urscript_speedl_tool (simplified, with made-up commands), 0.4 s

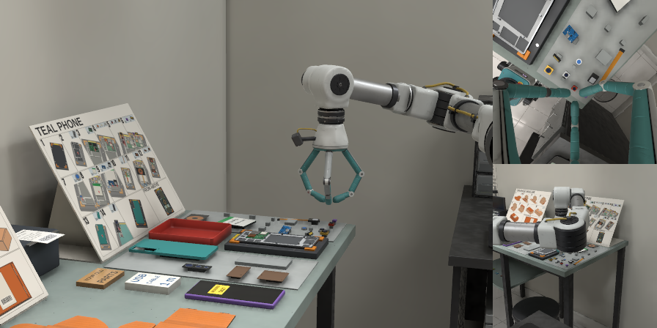R 188 436 1672, 0 100 0, 18 0 98, 18, tips 0 -15 167, 13 8 168, -13 8 168. Base. Camera 476, 0 19 98, 100 0 0

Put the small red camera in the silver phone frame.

speedl(in_tool([-0.007, 0.008, 0.021, 0.00, 0.00, 0.08]), a=5)
rq_move(228)
set_thumb([0.000, 0.000, 0.000])
set_index([0.000, 0.000, 0.000])
set_middle([0.000, 0.000, 0.000])
set_base([0.000, 0.000, 0.000])
